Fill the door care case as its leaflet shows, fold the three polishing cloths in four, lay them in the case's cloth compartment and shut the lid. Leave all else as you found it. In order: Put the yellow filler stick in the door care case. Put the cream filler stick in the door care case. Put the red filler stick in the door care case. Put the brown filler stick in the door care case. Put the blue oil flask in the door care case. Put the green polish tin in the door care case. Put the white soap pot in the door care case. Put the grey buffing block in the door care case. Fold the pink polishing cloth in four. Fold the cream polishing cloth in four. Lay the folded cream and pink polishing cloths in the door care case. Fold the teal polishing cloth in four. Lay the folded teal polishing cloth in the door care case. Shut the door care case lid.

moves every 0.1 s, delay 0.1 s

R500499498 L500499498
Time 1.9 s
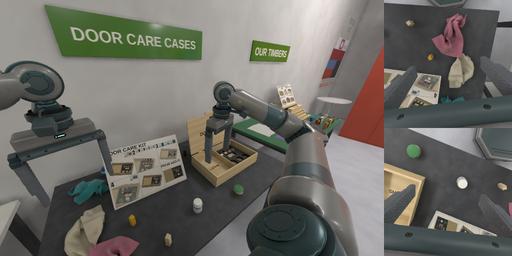C525 R528590373500600500432500426128e602559358 L426575317500600500432500426128e380519246 E453524

R499500497 L500500498
R497501495500499500491 L500502499500500500494
R490506490500497500500 L501509502500499500500
R482513483500495500490 L502517506500498500486
R473520475500494500500 L502527510500497500500
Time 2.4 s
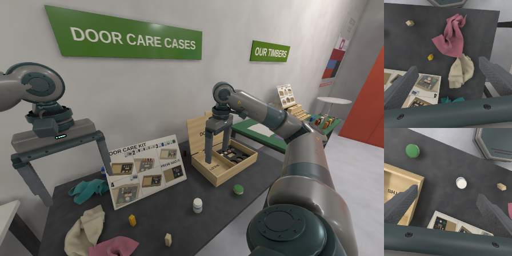C525 R527591372500600500433500426119e602560358 L426576317500600500433500426122e379519247 E453524

R466525470500492500490e471520519 L502535514500496500492
R463527467500491500500e469516519 L503541516501496500500
R461528465500491500490e468512519 L503544517501496500491
R461528464500491501500e465510518 L504545517501496500500
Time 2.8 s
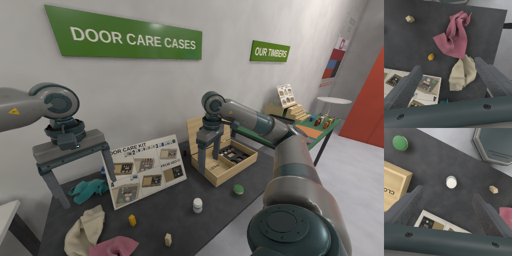C525 R516599363500600500440500420099e593567364 L427587322500600499436500423106e380525251 E453524

R462528464500491501490e462512518 L504545517501495500492
R462528464500491501500e459512518 L504545517501495500500
R461528464500490500490e454509518 L504545517500495500492
R461528464500490500500e451510517 L503544517500495500500
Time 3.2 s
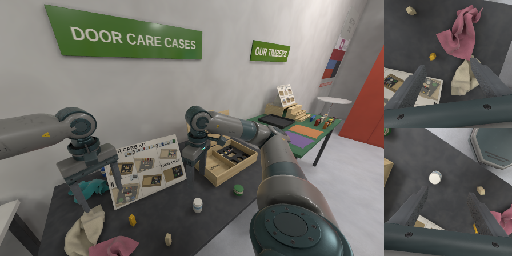C525 R503608352500600500449500414079e580570371 L428603328500600500440500420089e382534257 E453524

R461528464499490500490e450509515 L503545517501496500491
R462529464499491501500e449512512 L503546517501496500500
R461529465500491501491e448509511 L504545517501496500492
R463530467500491501500e447513507 L504544517501495500500
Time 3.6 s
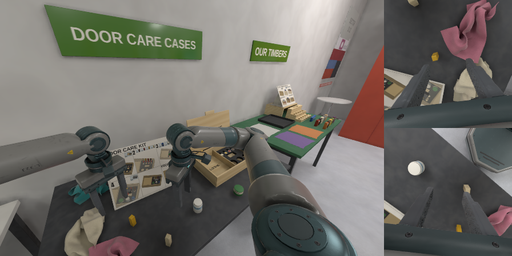C525 R490619340501600500459500409059e562574376 L429619335500600499444500417072e385544262 E453524

R466532469500492501500e452519504 L504544517501495501492
R474537475500493501500 L504544517501495501500
R483544483 L504544518501496501494
R492547490 L503541516501496500500
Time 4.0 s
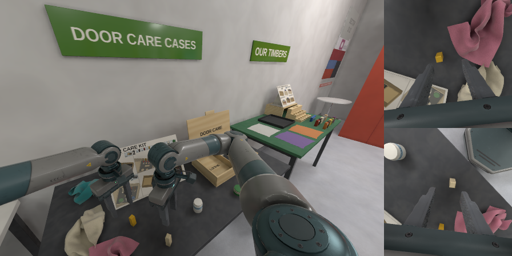C525 R479630330500600500468501405050e545580378 L431634341500600500449500414056e390553268 E453524

R497547495 L503535514501497500500
R499538497 L502526509501497500500
R500525498 L501516505
R500512498 L500508502
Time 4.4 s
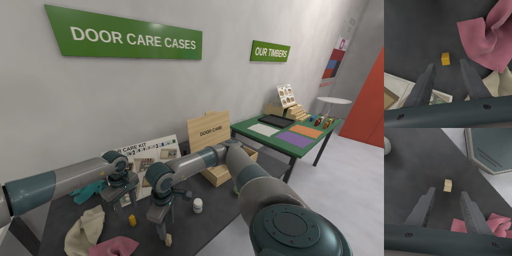C525 R476646328500600500469500405050e544590376 L432647346500600500453500412050e394562272 E453524

R500505499500500500500
R500501499
hold
hold
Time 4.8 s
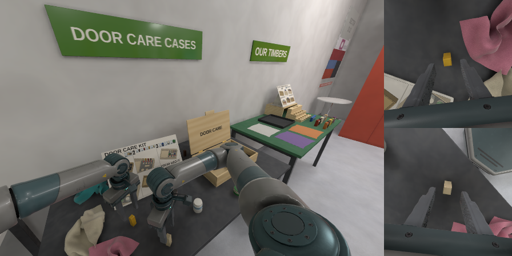C525 R476650328500600500469500405050e545591375 L432650347500600500453500411050e395564272 E453524

hold
hold
R500498498 L500497498
R500498497 L500497497
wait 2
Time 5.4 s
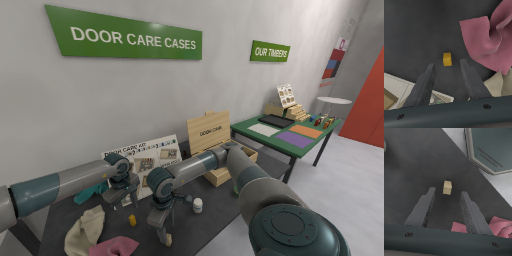C525 R476650328500600500469500405050e545591375 L432649347500600500453500411050e395563272 E453524

hold
R500502499500500500497 L500502499500500500497
R500506499500499500490 L500506499500500500490
R500514500 L501514499
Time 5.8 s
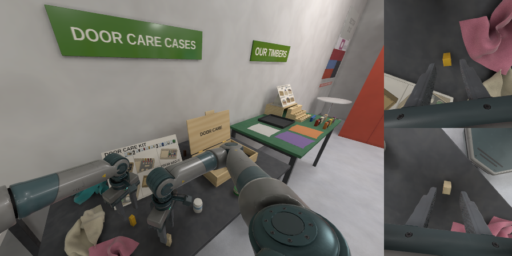C525 R476650328500600500470500405040e545592375 L432650347500600500453500411040e395563272 E453524

R500521500500499500492 L501521499500500500492
R500526500 L501527499
R501527500 L501528499
R501521500 L501522499500501500500
